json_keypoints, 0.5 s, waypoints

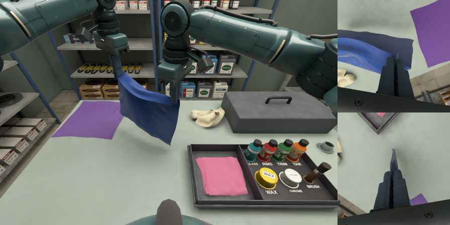R 481 -19 294, 2 1 -100, -86 50 -2, 3. L 590 177 333, 2 2 -100, 64 77 2, 3. Base. Head 0 40. Camera 114 0 546, 77 0 -64, 0 -100 0
{"right": {"points": [478.7, -19.5, 414.0, 491.0, -24.5, 294.2, 471.5, -13.1, 293.9]}, "left": {"points": [587.4, 175.0, 453.0, 596.8, 185.5, 333.3, 582.4, 168.2, 332.8]}, "base": [0.0, 0.0, 0.000], "head": [0.000, 0.697]}

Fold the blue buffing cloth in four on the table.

{"right": {"points": [534.5, -30.5, 411.8, 556.6, -33.3, 293.3, 534.3, -27.3, 291.3]}, "left": {"points": [587.7, 185.1, 450.0, 603.2, 196.9, 331.1, 593.5, 175.9, 330.0]}, "head": [0.000, 0.698]}
